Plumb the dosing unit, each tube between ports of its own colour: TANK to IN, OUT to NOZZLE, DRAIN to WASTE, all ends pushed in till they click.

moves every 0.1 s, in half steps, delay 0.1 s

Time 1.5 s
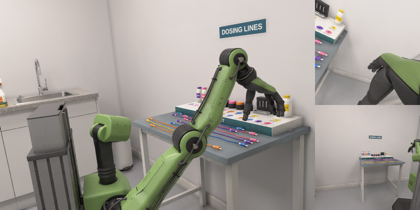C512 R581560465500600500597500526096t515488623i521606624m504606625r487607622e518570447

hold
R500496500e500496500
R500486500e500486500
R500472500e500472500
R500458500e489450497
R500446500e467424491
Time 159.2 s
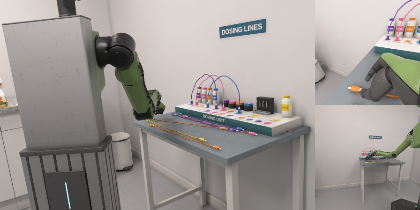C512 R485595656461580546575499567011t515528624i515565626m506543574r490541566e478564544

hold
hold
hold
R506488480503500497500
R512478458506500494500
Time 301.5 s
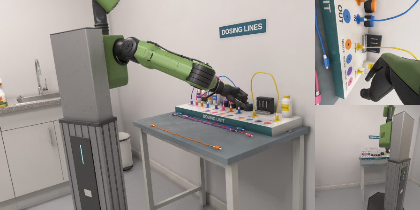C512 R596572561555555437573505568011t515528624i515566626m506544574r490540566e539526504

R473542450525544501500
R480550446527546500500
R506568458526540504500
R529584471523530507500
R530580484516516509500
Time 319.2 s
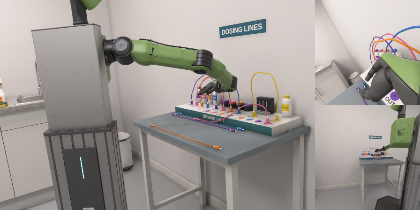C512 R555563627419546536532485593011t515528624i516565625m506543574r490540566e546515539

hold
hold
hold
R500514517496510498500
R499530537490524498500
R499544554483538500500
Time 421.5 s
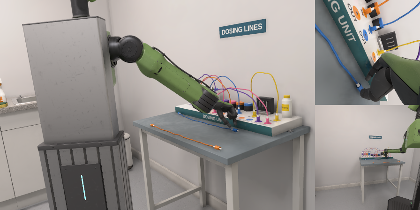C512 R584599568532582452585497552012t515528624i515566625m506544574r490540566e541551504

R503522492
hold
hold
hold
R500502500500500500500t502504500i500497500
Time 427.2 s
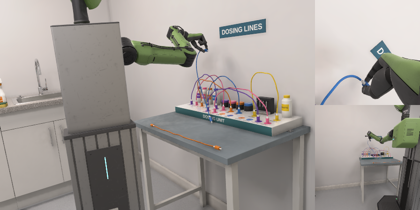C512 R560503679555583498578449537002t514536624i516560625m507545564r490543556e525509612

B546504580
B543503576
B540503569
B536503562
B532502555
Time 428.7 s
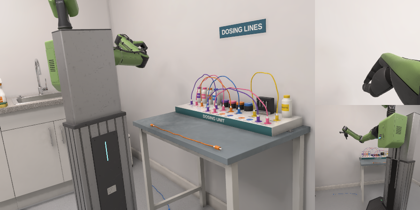C512 R479503748553583516562449559000t515542623i517553624m506544571r490540563e473509669

Rt501504499i501496499m500500502r500500502
R508494482t501510497i502490496m500500498r500501499
Rt501514495i502486494m500500497r500500497
R501492488t501512495m500500497r500500497
Ri502488495m500500497r500500497
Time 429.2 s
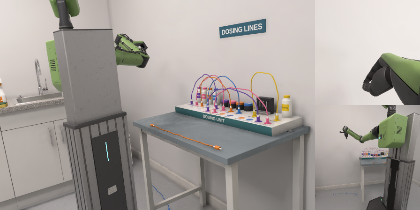C512 R476500744552583520559448561000t515543623i517553624m506544570r490541562e471509668

Rm500500497
Rt502510495i503489495m500500497r500501497
Rm500500497r500501497
Ri502490495m500500497
Rt501509495m500500497r500501498 B500500501
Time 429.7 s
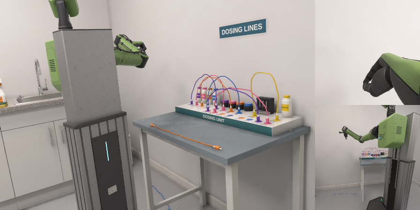C512 R474502748553583519559449562000t516543622i519552624m506544566r490542558e470509669

Rm500501498r500501498
R500502500i501491496m500501498
Rt501508495r500501499
R500498498t501508496i502492497
R500500500t501507496i501493497
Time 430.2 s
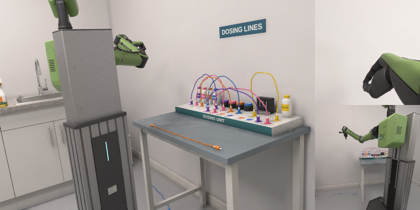C512 R473503748552583519559449562000t516542621i519552623m506545563r490543556e470509669

Rt500499499i500500499m500499504r500499503
R500498498t499488502i497511502m500500507r500498507
Rt499482502i497518503m500499510r500499507
Rt499485503i497516503m500499508r500499506
Ri498508501r500499505
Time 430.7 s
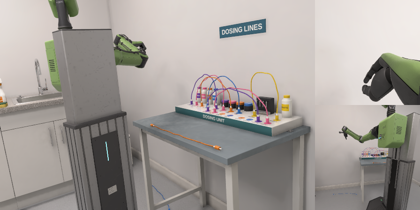C512 R473502748553583518559449562009t515530622i517565626m506544571r490542562e470509669

Rt500498501i499501500m500500502
Rt500501501i499498500
hold
Rt500502500
hold
hold
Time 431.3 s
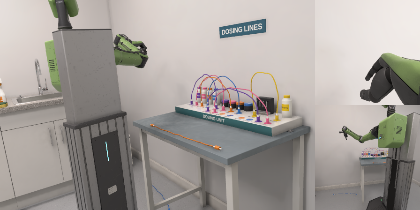C512 R473503749553583518559449562013t515527624i516567626m506543574r490540566e470509669

R498500498t500501500
hold
hold
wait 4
R476508504502492500500
R445518508504484500500
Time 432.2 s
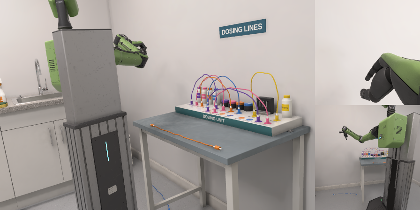C512 R472503749552583520558449563013t515528624i516567626m506543574r490540566e470509669

R411530511508472503500
R387538512510464505500
R375542509512460505500
R373544507512456507500
R373546505512454507500
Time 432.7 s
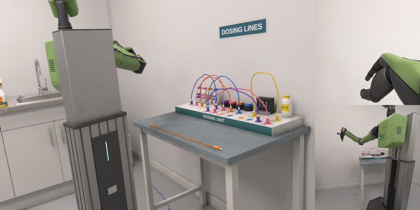C512 R444513752540582541538444574013t515528624i516567626m506543574r490540566e465520669

R376546501511454509500
R380546499511454509500
R388542498509456509500
R408534495507462509500
R432526495506472506500
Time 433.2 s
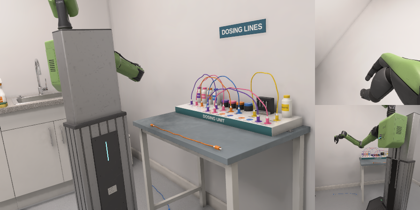C512 R415523752515579559513439578013t515528624i516567626m506543574r490540566e461532667

R462514497504484504500
hold
hold
hold
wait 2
B503500498
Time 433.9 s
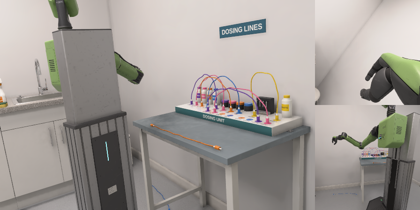C512 R410525752509578561509438578013t515528624i516567626m506543574r490540566e460533666

B509500496
B517500493
B524500489
B530500486
B537499483
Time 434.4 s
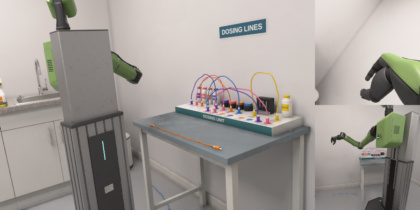C512 R408525758511578561511438578013t515528624i516567626m506543574r490540566e457533671

B543499480
B549499478
B554499478
B559499475
B563498473
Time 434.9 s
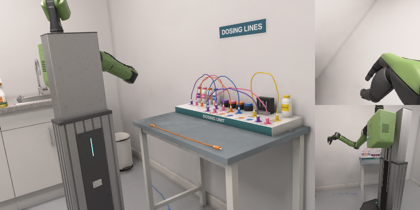C512 R407525776516578560517438577013t515528624i516567626m506543574r490540566e448533686

B567498471
R502500500 B570498471
B573498471
B575498469
B577497468
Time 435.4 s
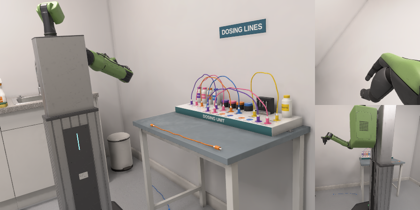C512 R406525802522578558525438574013t515528624i516567626m506543574r490540566e438533707

B577497467
B577497468
B577498469
B576498469
B575498469
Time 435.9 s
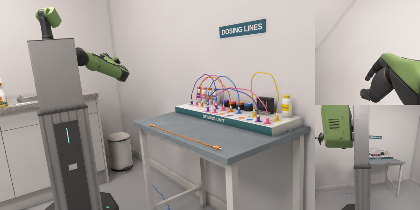C512 R409525830529578555533438571013t515528624i516567626m506543574r490540566e429533732

B572498469
R502500499 B568498472
B564498473
B560498475
B556498477
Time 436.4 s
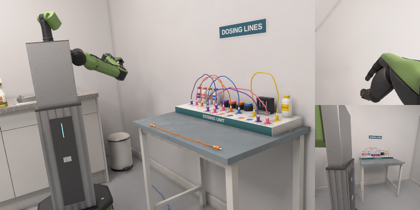C512 R414525854534578552541438567013t515528624i516567626m506543574r490540566e424533754

B551499480
B545499483
R497498499 B538499485
B532499486
B526499490
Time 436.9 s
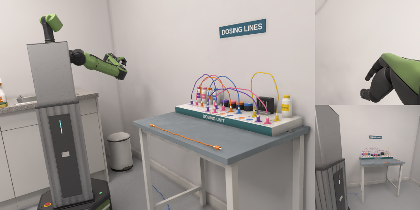C512 R418525869537579549545438565013t515528624i516567626m506543574r490540566e422534769

B519499493
B512499496
R501498497
hold
hold
